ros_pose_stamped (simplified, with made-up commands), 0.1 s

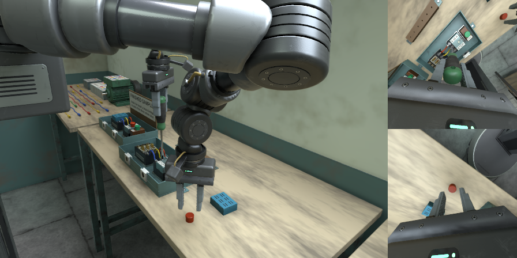R 349 -292 870, 0 0 -100, -76 65 0, 34. L 388 -53 1040, 2 0 -100, -79 -62 -1, 34. Camera 73 -736 1272, 50 78 -36, 85 -53 2
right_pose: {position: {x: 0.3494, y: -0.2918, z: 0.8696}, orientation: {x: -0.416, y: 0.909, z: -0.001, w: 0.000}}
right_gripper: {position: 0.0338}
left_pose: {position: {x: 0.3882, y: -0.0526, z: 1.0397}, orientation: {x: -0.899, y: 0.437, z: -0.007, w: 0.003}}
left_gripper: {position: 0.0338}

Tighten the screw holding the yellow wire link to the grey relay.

right_pose: {position: {x: 0.3495, y: -0.2917, z: 0.8696}, orientation: {x: -0.416, y: 0.909, z: -0.001, w: 0.000}}
left_pose: {position: {x: 0.3879, y: -0.0521, z: 1.0342}, orientation: {x: -0.901, y: 0.434, z: -0.005, w: 0.002}}
left_gripper: {position: 0.0005}
